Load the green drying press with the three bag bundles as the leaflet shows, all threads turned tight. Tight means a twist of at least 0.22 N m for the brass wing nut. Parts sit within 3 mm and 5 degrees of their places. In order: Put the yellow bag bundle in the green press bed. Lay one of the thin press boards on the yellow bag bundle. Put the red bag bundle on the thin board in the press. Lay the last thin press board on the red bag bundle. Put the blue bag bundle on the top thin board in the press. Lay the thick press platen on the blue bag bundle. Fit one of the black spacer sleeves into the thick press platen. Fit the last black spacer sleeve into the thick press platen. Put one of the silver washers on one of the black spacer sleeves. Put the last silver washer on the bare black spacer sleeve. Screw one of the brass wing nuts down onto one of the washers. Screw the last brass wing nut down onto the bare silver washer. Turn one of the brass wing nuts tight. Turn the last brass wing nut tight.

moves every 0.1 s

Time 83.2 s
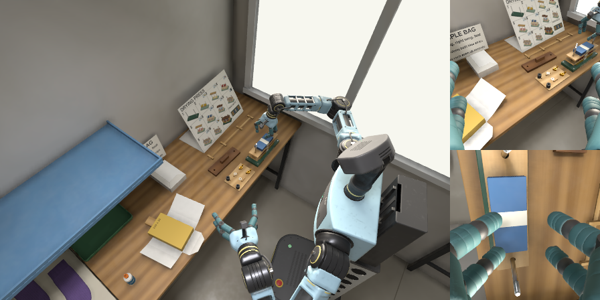C552 R543763496480598509423478560037t519473631i519527631m481527631r481473630e629723495 L504705350476532592597501524112t519566631i519434631m481434631r481566631e541753270

R447494477511502511500t500501500i500497500m500497500r500503500
R442508476505501509500i500502501m500502501r500499501
R439517475500501507500t500497501
R439522476497500504500m500503501
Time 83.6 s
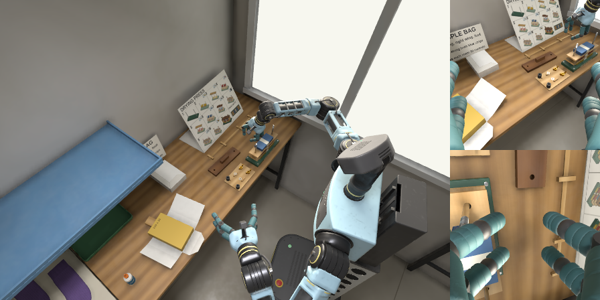C552 R523764488470594518427465559033t519475631i519524631m481525631r481476631e614723495 L503706350476533592597501525112t519566631i519434631m481434631r481566631e541753270

R440524477494500498500
R442526478490500491500
R447529480489500485500r500499500
R453532482489501482500
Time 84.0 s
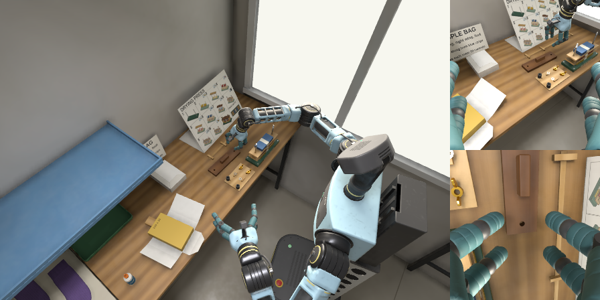C552 R503772481478597509425477562035t519474631i519526631m481526631r481475631e591726487 L504705350476533592597501525112t519566631i519434631m481434631r481566631e541753270

R463539485491501482500
R473543489493501483500
R486540493496500488500
R496531496
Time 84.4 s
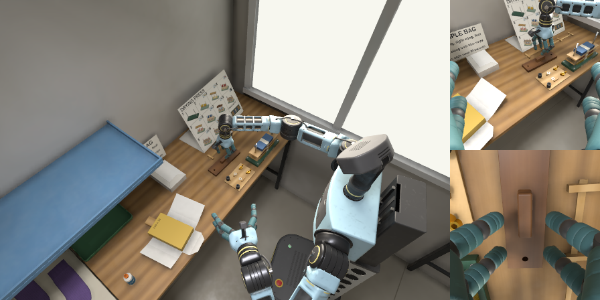C552 R492785477499600500423499564035t519474631i519526631m481526631r481474631e569728467 L503706350476533592597501525112t519566631i519434631m481434631r481566631e541753270

R501518499
hold
hold
R502501500
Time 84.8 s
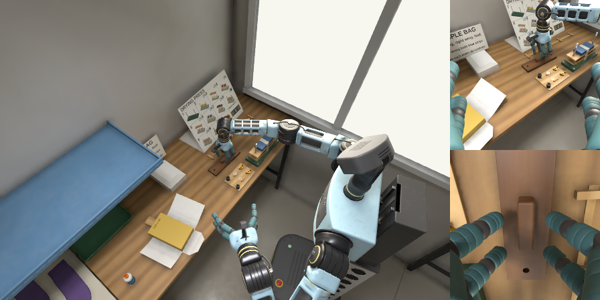C552 R492790477500600499423500564035t519474631i519526631m481526631r481474631e568730464 L504705350476532592597501524112t519566631i519434631m481434631r481566631e541754270

hold
hold
hold
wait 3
R503499501
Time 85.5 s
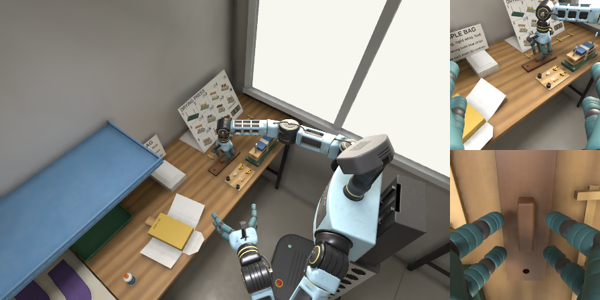C552 R492790477500600500423500564035t519474631i519526631m481526631r481474631e568730465 L503706350476532592597501524112t519566631i519434631m481434631r481566631e541754270

hold
hold
R502500500
hold
hold
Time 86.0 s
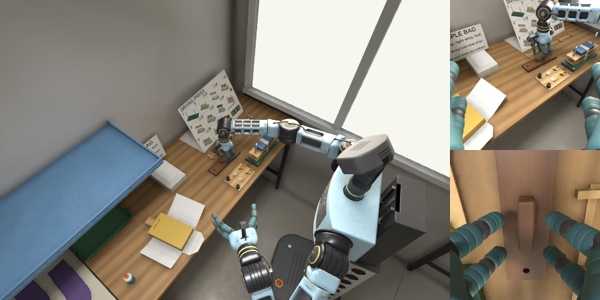C552 R492790477500600500423500564035t519474631i519526631m481526631r481474631e568730465 L503706350476532592597501524112t519566631i519434631m481434631r481566631e541754270

R501504500
R501509500
R501515500501500500500
R501518500t500505500i500495500m500495500r500505500
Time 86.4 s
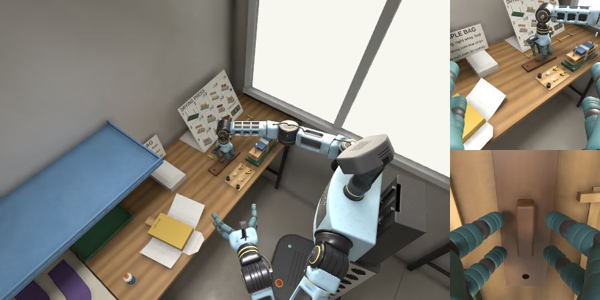C552 R492794477500600500423500564035t519474631i519526631m481526631r481474631e568731464 L503706350476532592597501524112t519566631i519434631m481434631r481566631e541754270

R501516500
R502511501t500505500i500495500m500495500
R502506500t500505500i500495500m500495500r500505500
Rt500505500i500495500m500495500r500505500
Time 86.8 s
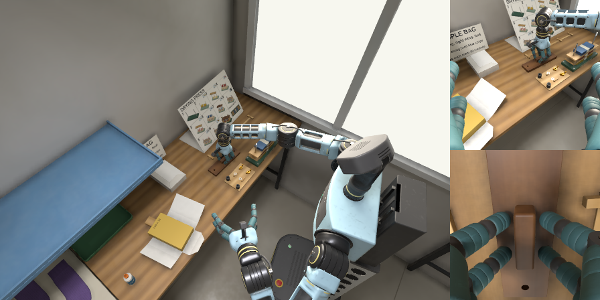C552 R492798477500600500423500564023t519481631i519520631m481520631r481480631e567733462 L503706350476532592597501524112t519566631i519434631m481434631r481566631e541754270

Rt500505500i500495500m500495500
Rt500505500i500495500m500495500r500505500
Rt500505500i500495500m500495500r500505500
Rt500500499i500497500m500495500
Rt500504498i500493498m500494498r500505498
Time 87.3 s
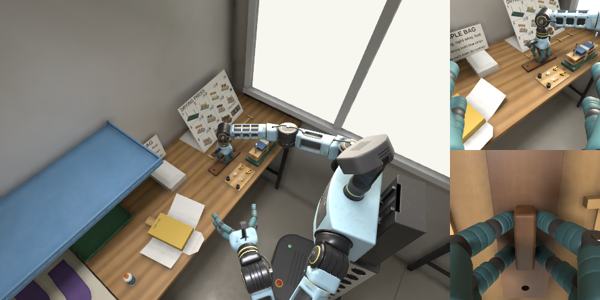C552 R492798477500600500423500564015t519484631i519516632m481516632r481484631e567733462 L503706350476532592597501524112t519566631i519434631m481434631r481566631e541754270

Rt500512495i500481492m500482492r500517493
Rt500520491i500471485m500472485r500527486
Rt500522490i500469482m500470483r500530483
Rt500521490
Rt500520490
hold
Rm500470483
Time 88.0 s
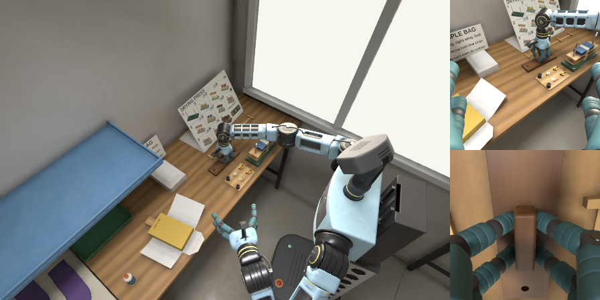C552 R492798477500600500423500564011t519486630i519514631m481514631r481486630e567733462 L503706350476532592597501524112t519566631i519434631m481434631r481566631e541754270

R502495500
R502489500
R502477500501500502500
R504463500502500507500
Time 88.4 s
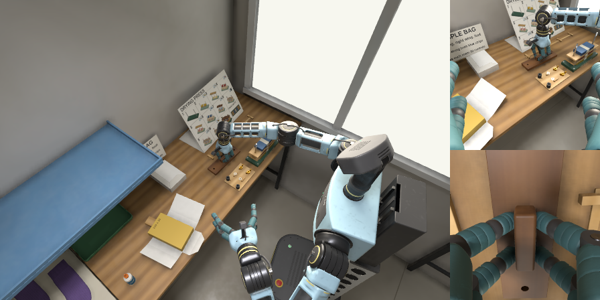C552 R492794477499600501423499564011t519486630i519514631m481514631r481486630e568732464 L503706350476532592597501524112t519566631i519434631m481434631r481566631e541754270

R509452502504500512500
R516449505506500517500
R525450507507499519500
R534453510508499519500
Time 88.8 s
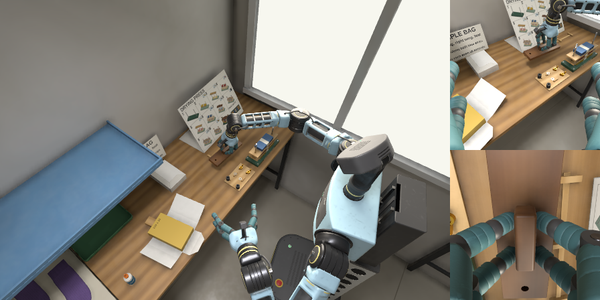C552 R496777479480598509425479563011t519487630i519514631m481514631r481486630e582727480 L503706350477532592597501524112t519566631i519434631m481434631r481566631e541754270

R543457513508499515500
R550462516506499508500
R555467519504499502500
R558472520502499497500
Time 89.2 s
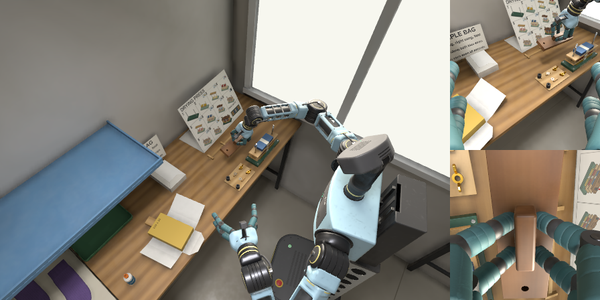C552 R513764484470594516427466560011t519487630i519514631m481514631r481486630e602724492 L504705350477532592597501524112t519566631i519434631m481434631r481566631e541754270

R558474521500499492500
R557475521496499487500
R555478521493500482500
R554480520490500480500
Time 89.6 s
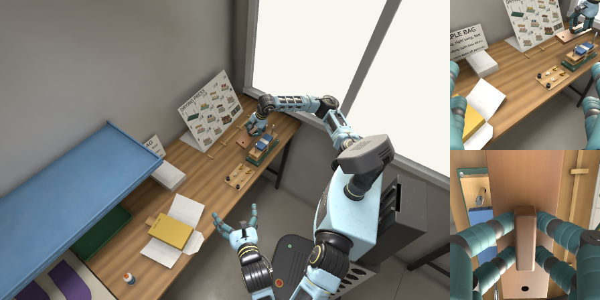C552 R532757491483598511423480560011t519487630i519514631m481514631r481486630e615721495 L504705350477532592597501524112t519566631i519434631m481434631r481566631e541754270

R550489519490499482500
R543500516490499486500
R532510511493499490500
R519516506496500494500
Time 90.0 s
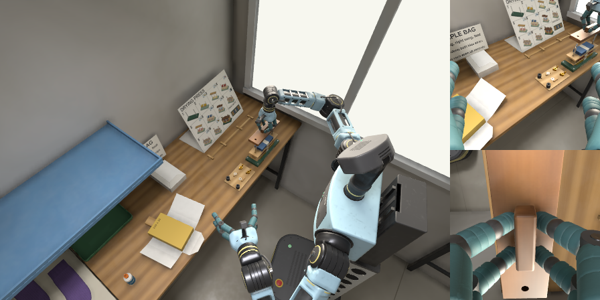C552 R546757496499600501420498560011t519487630i519514631m481514631r481486630e621720495 L504705350477532592597501524112t519566631i519434631m481434631r481566631e541754270

R508514502
R502509500
Rt500519491i500469481m500470482
hold
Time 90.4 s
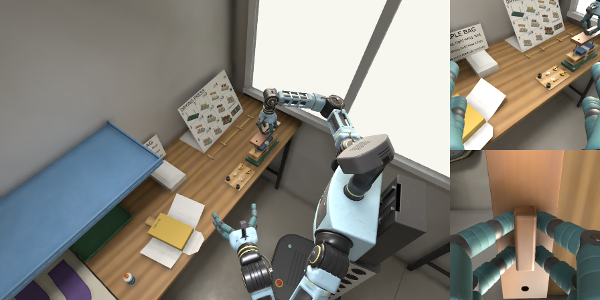C552 R547760496500600500420500561011t519486630i519514631m481514631r481486630e622721496 L503706350476532592597501524112t519566631i519434631m481434631r481566631e541753270

hold
hold
hold
R500499499
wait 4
R501500499
R501501499501499501500
R501503500
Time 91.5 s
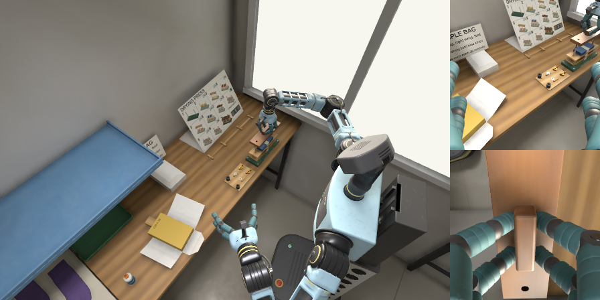C552 R547761496500600501420500561011t519486630i519514631m481514631r481486630e622721496 L504705350476532592597501524112t519566631i519434631m481434631r481566631e541754270

R501505500
R501506500
R501506499
R501506499
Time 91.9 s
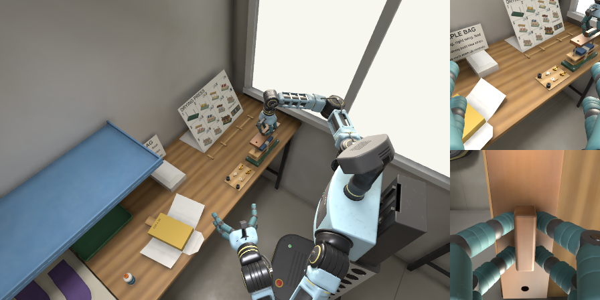C552 R547763497499600501420499560011t519486630i519514631m481514631r481486630e623722496 L504705350476532592597501524112t519566631i519434631m481434631r481566631e541754270

R501505499
R501503499
hold
hold
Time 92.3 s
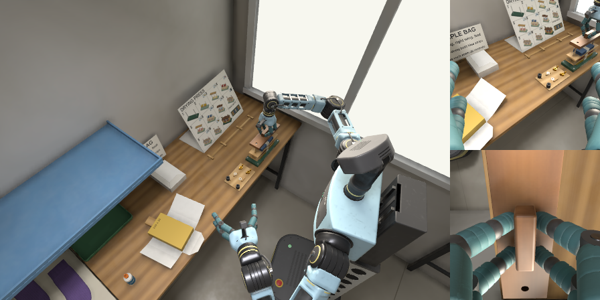C552 R547764496499600501420499560011t519486630i519514631m481514631r481486630e623722496 L504705350476532592597501524112t519566631i519434631m481434631r481566631e541754270

R501499500
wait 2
R501505499
R501512499
R501520500t500518492
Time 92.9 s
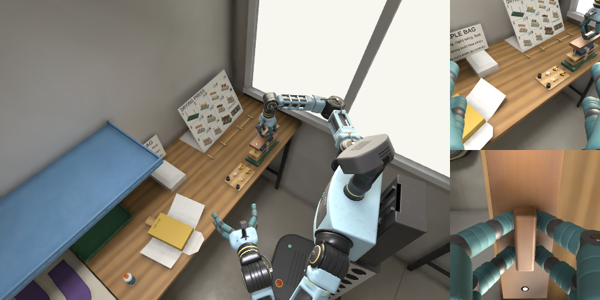C552 R547767496499600501420499560011t519486630i519514631m481514631r481486630e623722496 L504705350476532592597501524112t519566631i519434631m481434631r481566631e541754270

R501525500
R501522500
R502517499
R502511499
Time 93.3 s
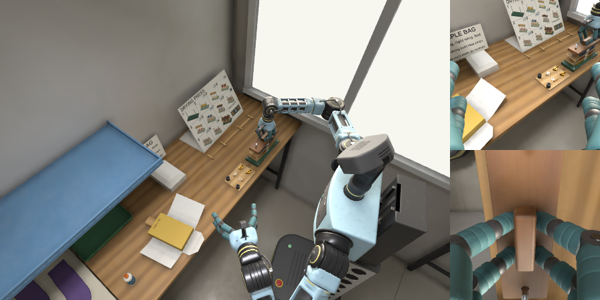C552 R547774497499600501420499560011t519486630i519514631m481514631r481486630e624724496 L504705350476533592597501524112t519566631i519434631m481434631r481566631e541753270

R501508499t500514494i500476487m500477488r500522489
R501505499t500505499i500491497m500492497r500508497
Rt500499500i500501500m500501500r500499500
Rt500497500i500503500m500503500r500497500
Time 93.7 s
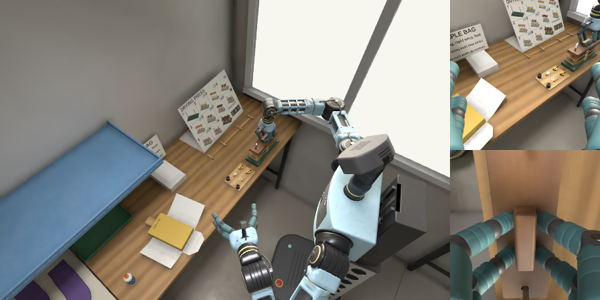C552 R547776496499600501420499560015t519485631i519516632m481516631r481484631e624725496 L504705350476532592597501524112t519566631i519434631m481434631r481566631e541753270

Rt500495500i500505500m500505500r500495500
Rt500491500i500509500m500508500r500491500
Rt500493500i500507500r500493500
Rt500496500r500496500
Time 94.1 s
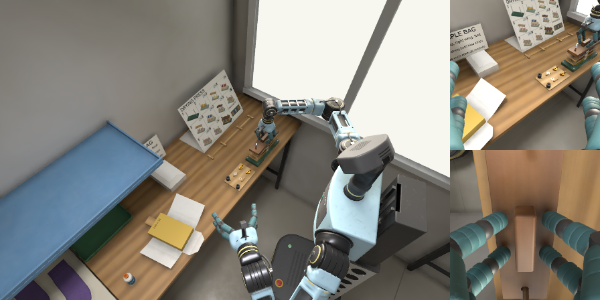C552 R547776496499600501420499560030t519477631i519523632m481523631r481477631e624725496 L504706350476532592597501524112t519566631i519434631m481434631r481566631e541754270

Ri500501500m500502500
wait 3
R501492500
R500483500t500499500i500501499r500499500
R499468498502504504500
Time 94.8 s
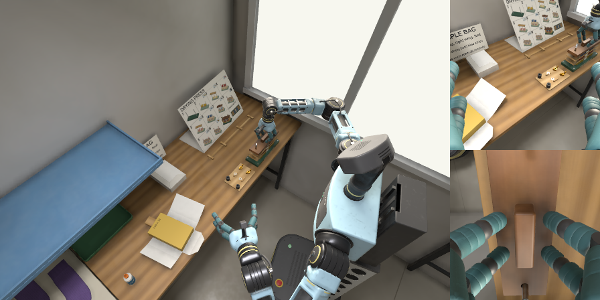C552 R547774497499600501420499560031t519476631i519524631m481524631r481477631e624724496 L504705350476532592597501524112t519566631i519434631m481434631r481566631e541753270

R497458495505508508500i500501500m500501500
R491455489507512512500
R484460482507514514500
R476474474506515515500e491494499
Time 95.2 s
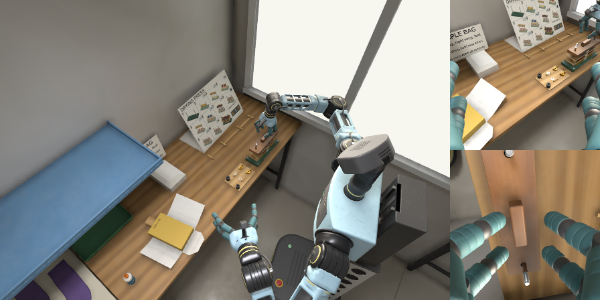C552 R544760494488599509429485568033t519476631i519525631m481524631r481476631e625722496 L504705350476532592597501524112t519566631i519434631m481434631r481566631e541754270

R470488469504516516500e486496499
R467501467501517515500
R466509466499519514500
R465513466495520512500
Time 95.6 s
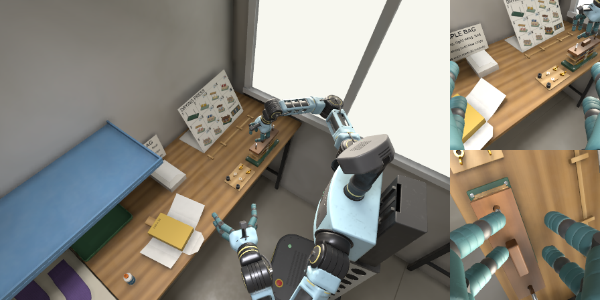C552 R532758483474595516447472580033t519476631i519525631m481525631r481476631e619721495 L504706350476532592597501524112t519566631i519434631m481434631r481566631e541753270

R465516465493520510500
R465517466490520508500
R465518466489520507500
R464518466489521506500
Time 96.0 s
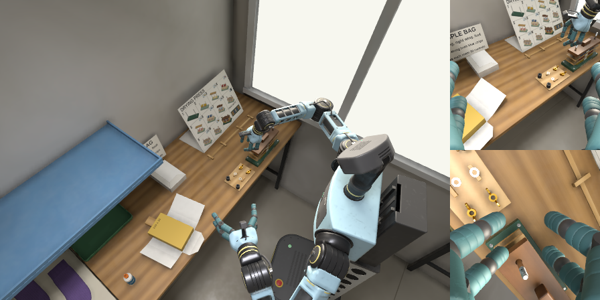C552 R520764472468594514471476593033t519476631i519525631m481525631r481476631e607724493 L503706350476533592597501525112t519566631i519434631m481434631r481566631e541753270

R464518465489521505500
R463519464488521503500
R462521464488521502500
R461526463489521501500
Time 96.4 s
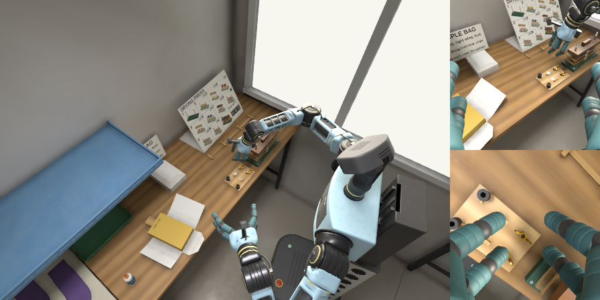C552 R507770460467594509496489599033t519476631i519525631m481525631r481476631e593728488 L504706350476533592597501525112t519566631i519434631m481434631r481566631e541753270

R462533463491520501500
R468542468492518502500
R477547477495515503500
R487542487497510503500
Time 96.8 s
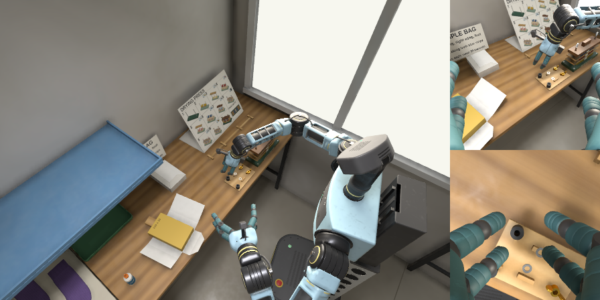C552 R494783449468594507518499598033t519476631i519525631m481525631r481476631e581734479 L503706350476532592597501525112t519566631i519434631m481434631r481566631e541753270

R496532495
R500518499499502501500
hold
hold
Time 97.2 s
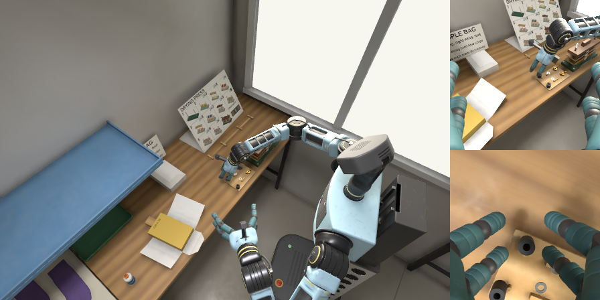C552 R493791447467594508523500597033t519476631i519525631m481525631r481476631e580737477 L504706350476532592597501524112t519566631i519434631m481434631r481566631e541754270

R501501501
hold
hold
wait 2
R502499501
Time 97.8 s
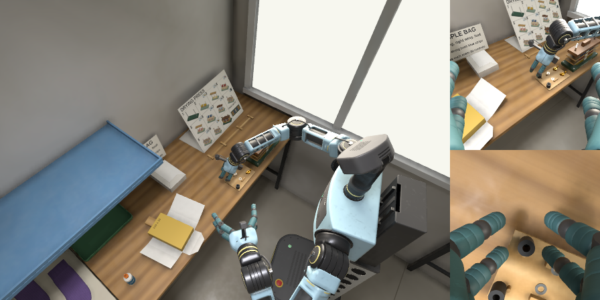C552 R493792447467594507523500597033t519476631i519525631m481525631r481476631e580738477 L503706350476532592597501524112t519566631i519434631m481434631r481566631e541754270

hold
hold
hold
R501504501
R501509501
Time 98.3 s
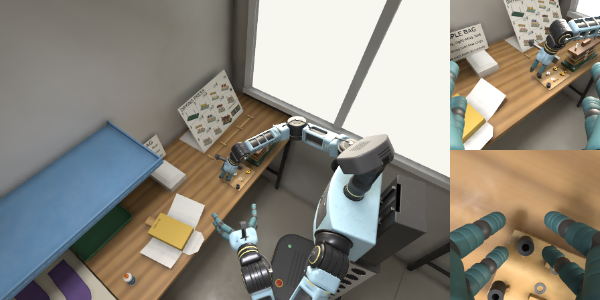C552 R493792448467594507523500597033t519476631i519525631m481525631r481476631e581738477 L503706350476532592597501524112t519566631i519434631m481434631r481566631e541754270

R501514501
R501515501t500504500i500494500m500494500r500504500
R500513500
R501509500t500504500i500494500r500504500
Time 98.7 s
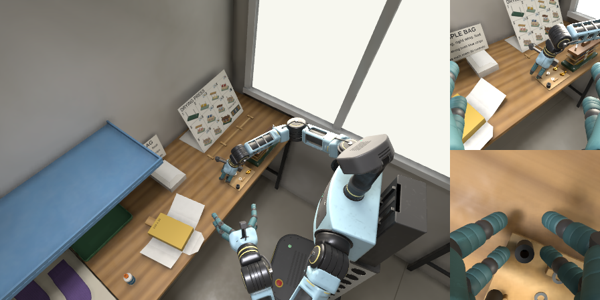C552 R493797448467594507523500597027t519478631i519521631m481521631r481478631e581740476 L503706350476532592597501524112t519566631i519434631m481434631r481566631e541754270

R501505500t500504500i500494500m500494500r500504500
Rt500504500i500494500m500495500r500504500
Rt500504500i500494500m500495500r500504500
Rt500504500i500494500m500494500r500504500
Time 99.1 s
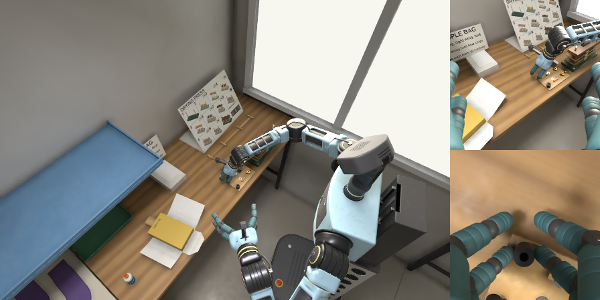C552 R493798448467594507523500597016t519483631i519515631m481516631r481482631e581740476 L503706350476532592597501524112t519566631i519434631m481434631r481566631e541754270

Rt500504500i500494500m500494500r500504500
Rt500504500i500494500m500500499r500499500
Rt500504500i500494500
Rt500504500i500494500
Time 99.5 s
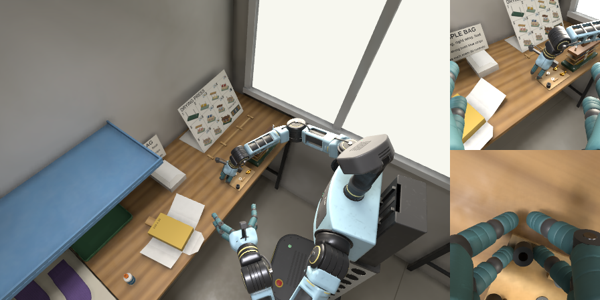C552 R493798448467594507523500597005t519487631i519508631m481515631r481481631e581740476 L503706350476532592597501524112t519566631i519434631m481434631r481566631e541754270

Rt500504501
Rt500504500r500501500
Rt500505500
Rt500502499i500497499m500499500r500502500
R502497501t500504498i500492496m500494498r500507498
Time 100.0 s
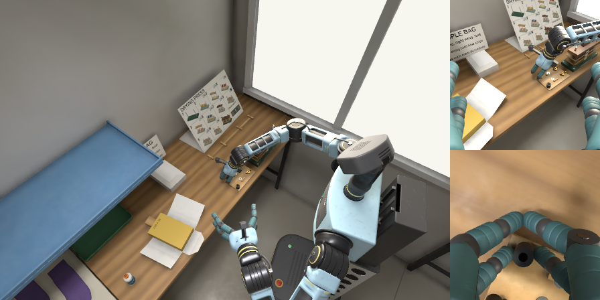C552 R493798448467594507523500597000t519492632i519506632m481515631r481482631e581740476 L503706350476532592597501524112t519566631i519434631m481434631r481566631e541754270

R503491502t500503498i500493497m500495499r500505498
R509482507i500493497r500505498
R518473515
R527466524501500501500
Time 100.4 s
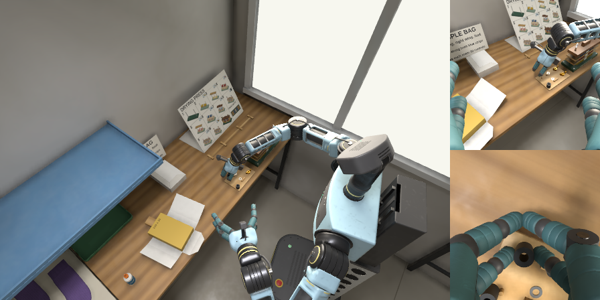C552 R495793450467594508523500597000t519492631i519504631m481515631r481483631e583738479 L503706350477532592597501524112t519566631i519434631m481434631r481566631e541754270

R534462531
R538460534502500501500
R540460535502501499500t500503499e539478525
R540459535i500495498
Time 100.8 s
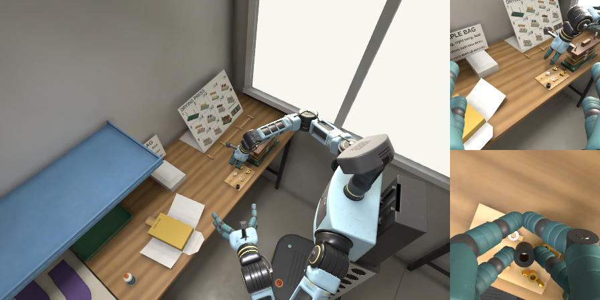C552 R507780460465593509523499597000t519492631i519504631m481515631r481483631e596732488 L504706350477532592597501524112t519566631i519434631m481434631r481566631e541754270

R540459535
R540459535500500498500
R541460536499500498500t500502499
R538465533
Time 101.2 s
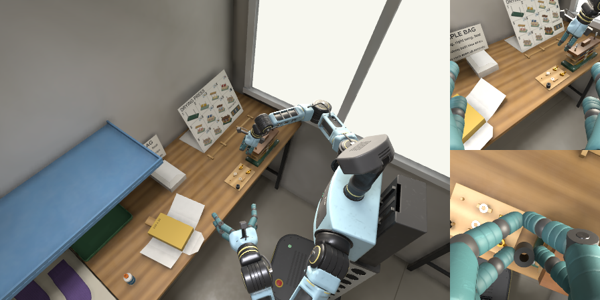C552 R520766472466594510524498597000t519492631i519504631m481515631r481483631e610726494 L504706350477532592597501524112t519566631i519434631m481434631r481566631e541754270

R533475529498499499500
R525489521
R515502513
R507508506
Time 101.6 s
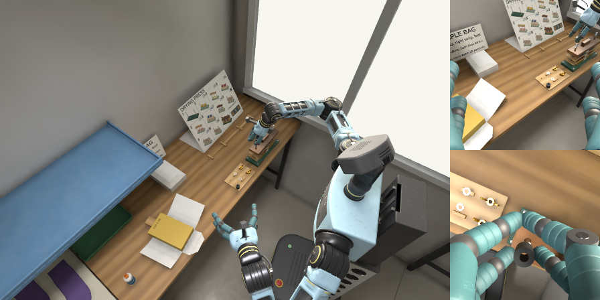C552 R530761480467594508523500597000t519491631i519504631m481515631r481483631e621724495 L504705350477532592597501524112t519566631i519434631m481434631r481566631e541754270

hold
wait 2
Ri500496498
hold
hold
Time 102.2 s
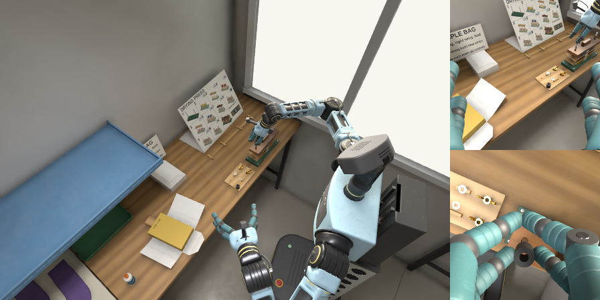C552 R530763481467594508523500597000t519491631i519504631m481515631r481483631e621724495 L504706350476532592597501524112t519566631i519434631m481434631r481566631e541753270

hold
Rt500502499
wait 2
R500500499
R500501499
R501503500
R501504500t500502499
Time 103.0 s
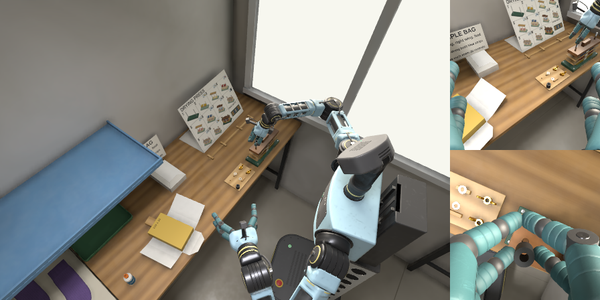C552 R530763481467594508523500597000t519491631i519504631m481515631r481483631e621724495 L504706350476532592597501524112t519566631i519434631m481434631r481566631e541753270

R501506500
R501506500
R501507500
R501506499i500497498
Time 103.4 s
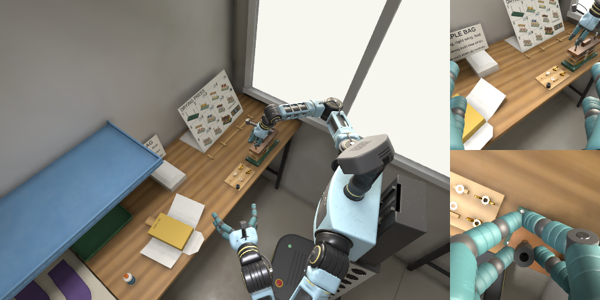C552 R530766481467594508523500597000t519491631i519504631m481515631r481483631e621725495 L504705350476532592597501524112t519566631i519434631m481434631r481566631e541753270

R501507499
R501507499
R501507500m500495498
R501506500
